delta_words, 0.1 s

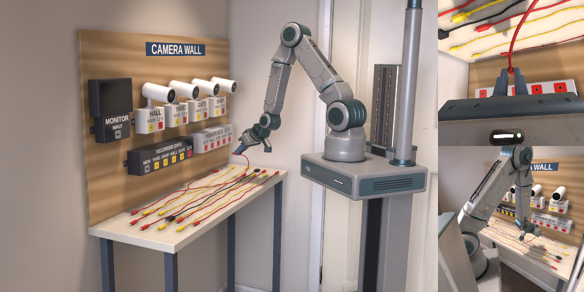R 88 415 2007, -55 67 51, -68 0 -73, 11. Base. Camera 542, 0 19 98, 100 0 0

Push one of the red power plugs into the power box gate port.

R left 33 up 17 near 36 ccw 8 close 10 B500500500
